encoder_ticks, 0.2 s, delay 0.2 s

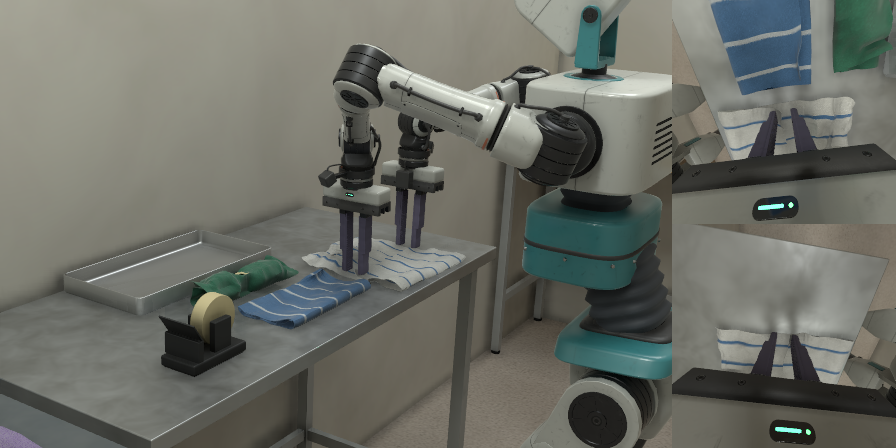R joints 91 31 -102 94 -89 77 154, 474 -118 842, -1 4 -100, -100 2 1, 26. L joints 110 18 -129 92 -67 57 149, 475 97 842, -1 -3 -100, 100 -2 -1, 26. Torso joints 335. Base. Camera -444 1627 1446, 51 -81 -28, -84 -54 3
3082,2396,890,3120,1039,2924,3804,26,3301,2255,577,3095,1284,2699,3744,26,335,0,0,2048

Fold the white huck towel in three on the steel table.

3094,2380,903,3076,1057,2942,3775,26,3303,2251,593,3053,1304,2729,3711,26,335,0,0,2048
